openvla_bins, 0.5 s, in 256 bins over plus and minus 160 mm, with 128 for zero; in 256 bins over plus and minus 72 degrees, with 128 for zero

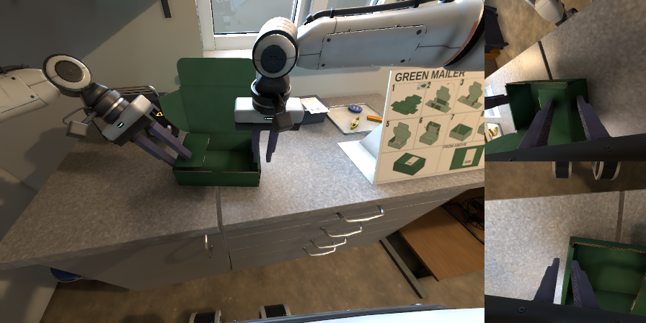R 53 -14 455, 2 58 82, -100 -2 3, 23. L -172 -8 465, 57 58 58, -82 38 42, 45. Base. Head -5 47. Camera 410, 0 -68 -73

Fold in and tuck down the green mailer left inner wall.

128 128 128 128 128 128 47 133 146 147 129 85 170 78 128 128 128 128 128
